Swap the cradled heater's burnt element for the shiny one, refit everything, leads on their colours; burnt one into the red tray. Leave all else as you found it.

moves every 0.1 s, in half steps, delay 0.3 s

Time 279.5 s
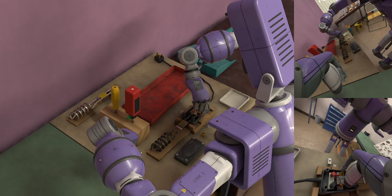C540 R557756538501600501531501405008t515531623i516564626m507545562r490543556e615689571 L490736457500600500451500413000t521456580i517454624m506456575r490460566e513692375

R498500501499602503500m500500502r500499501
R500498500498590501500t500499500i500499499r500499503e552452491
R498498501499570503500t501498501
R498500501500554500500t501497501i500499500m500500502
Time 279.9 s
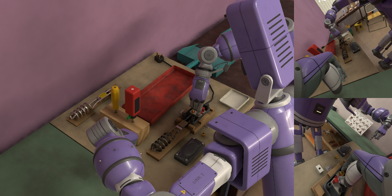C540 R557757538501600501457501410009t515532623i515566626m507545562r490543556e633686574 L490736457500600500451500413000t521456580i517454624m506456575r490460566e513693375

R500500500500546500500e488432479
R501500502500546500500m500499501e480428475
R502500499500542500500e489458484
R502500496499538498500m500499503r500499503e512508504
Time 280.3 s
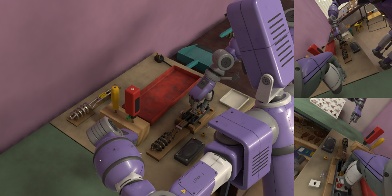C540 R557756538501600500416501445008t515531624i516564625m507545564r490542559e640676571 L490736457500600500451500413000t521456580i517454624m506456575r490460566e512693375

R502500499500538500500m500499503e526546516
R501500502500540500500m500500502e525562519
R500500500500540500500m500500502e520562518
R500500500500528500500
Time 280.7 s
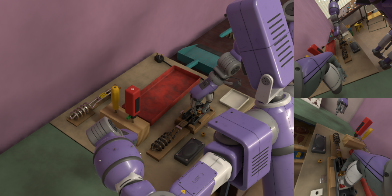C540 R557756538501600500404501473008t514530624i516564626m507544566r490542559e638668569 L490736457500600500451500413000t521456580i517454624m506456575r490460566e512693375

Rt504498501
hold
Rt504497502
Rt503498501i500497500m499500505r500499504
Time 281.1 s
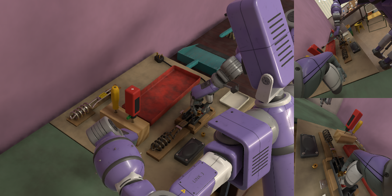C540 R557756538500600500400500499007t513532623i516564626m507543569r490541562e642678572 L490736457500600500451500413000t521456580i517454624m506456575r490460566e512693375

R503502501500498500500t502502501i500495500
R504504499500496500500t501504501i500494500
R503504498500492500500i500494500
R502502499499488498500t501501499i501495498e506508501
R500502500499478498500t502505497i502489496m500500498r500500499e509514503
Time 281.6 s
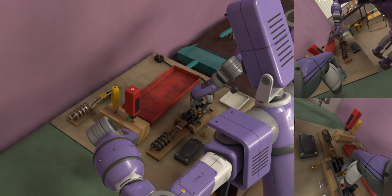C540 R557756538500600500400500499005t514533624i516562626m506543573r490540565e642678572 L490736457500600500451500413000t521456580i517454624m506456575r490460566e512693375

R502502499500466500500t503511496i503485494m500500497r500500497e508516502
R502500499500452500500t502513496i502484495e503506501
R502500499500442500500t502512496m500500497r500500497e499512503
R500500500500438500500m500500497r500500497e498540508
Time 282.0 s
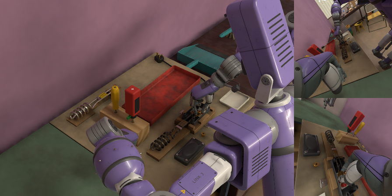C540 R557756538501600500401501489003t514534624i515561626m506543574r490540566e644680572 L490736457500600500451500413000t521456580i517454624m506456575r490460566e512693375

R501500502500434500500t501511496i503485494m500500497e492564510
R501500502500418500500m500500497r500500497e475570510
R502500499498404501500
R502500499497396499500m500500497r500501497
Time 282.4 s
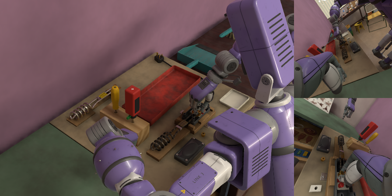C540 R557756538501600501413501451001t515535624i515560626m506544570r490540562e644684573 L490736457500600500451500413000t521456580i517454624m506456575r490460566e513692375

R502500499500390500500e411518498
R501500497500386500500m500500497r500501498
R502500499500388500500e399502484
R502500499500388500500t502511497i501488496m500501498r500501499e405494478
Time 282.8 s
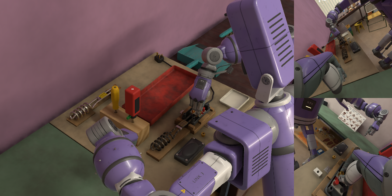C540 R557756538500600500461500408001t514535623i516560625m506544567r490540559e635696574 L490736457500600500451500413000t521456580i517454624m506456575r490460566e512692375

R504500499502388499500t501513496i502487496m500501498e410484472
R504502502503390501500r500502499
R503504501503388501500i502489496e430474468
R503504501503388501500t500513496i502490497e440460469
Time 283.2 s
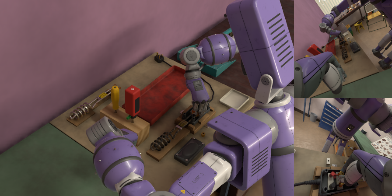C540 R557756537500600499543499410002t516534624i516558625m506544564r490542557e613697571 L490737457500600500451500413000t521456580i517454624m506456575r490460566e512693375

R501502502503396501500i502489496e452448470
R501502502502436499500
R501502502500476500500t500515495
R501502502500496500500
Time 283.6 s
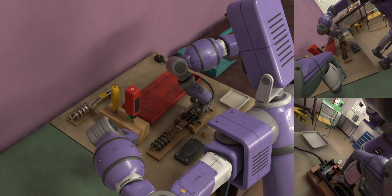C540 R558756537500600500596500472003t516533624i516557625m506545563r490544556e598692564 L490737457500600500451500413000t521456580i517454624m506456575r490460566e512693375

Rt500512496i501491497
R500502500500504500500t500507498i500494498
R500502500500516500500t500502499i500498499
R500500500500534500500t501500500i500501500e512500506
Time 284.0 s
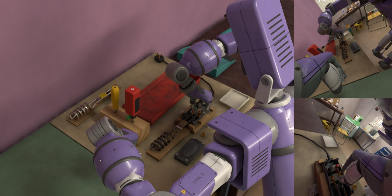C540 R558756537500600500600500501003t515533624i516558625m506545563r490544556e595688562 L490736457500600500451500413000t521456580i517454624m506456575r490460566e512693375

R499500498500562500500t501499500
R499502498500588500500t501499500i500502500e532506519
R500502500500598500500t501498500i500503500
R498502501501602502500t501498500i499504501e558506528
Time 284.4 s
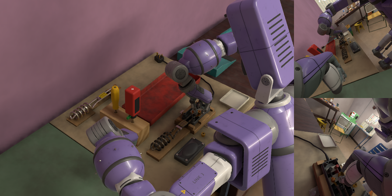C540 R558756538501600500599499488004t514532624i516558625m506545563r490544556e596688562 L490736457500600500451500413000t521456580i517454624m506456575r490460566e512693375

R498502501500600500500i499505501
R497500499498600501500i498506501e577502527
R496502498498600501500i498507501e584492523
R498502501500602500500
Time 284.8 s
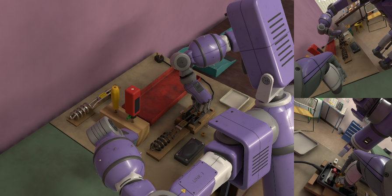C540 R558756538501600501569500427006t515530624i517558624m506545563r490544556e605689567 L490736457500600500451500413000t521456580i517454624m506456575r490460566e512692375

R499502503501602502500i499505501e590486514
R501504502501602502500
R500500500501600502500i500500501m500500502r500499502e577466498
R500498500500596500500i500498500r500498504
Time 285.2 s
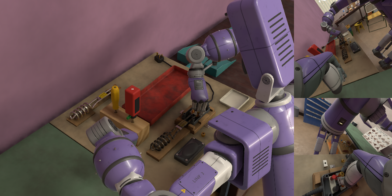C540 R557756538501600500501500400010t515529624i516563625m506545563r490544556e622688572 L490736457500600500451500413000t521456580i517454624m506456575r490460566e513692375

R502498499498574501500t503500500i500498500e535446488
R501498502499556503500t505497501m500500502
R501502502501546502500
R501502502502544499500t502497501m500500502
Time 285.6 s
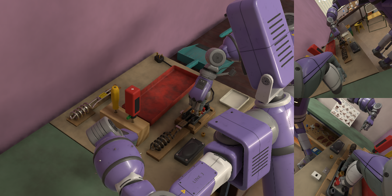C540 R557756538501600501433501426008t511532623i516565626m506545564r490542557e637682573 L490736457500600500451500413000t521456580i517454624m506456575r490460566e512693375

R503500501502540499500t501497501e472428470
R502500499500538500500t500498501e486460483
R502500496497534499500t499499500m500499501
R502500499499534498500e529550521
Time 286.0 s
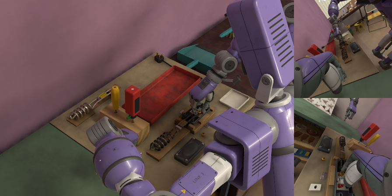C540 R557756538500600500410501456009t516530624i515563625m506544566r490542560e637668569 L490736457500600500451500413000t521456580i517454624m506456575r490460566e512693375

R503500501500534500500t503499500e533568523
R501500502500534500500t505498501e525560519
R500500500500530500500t506498501e515548514
R502502499500518500500t506497501
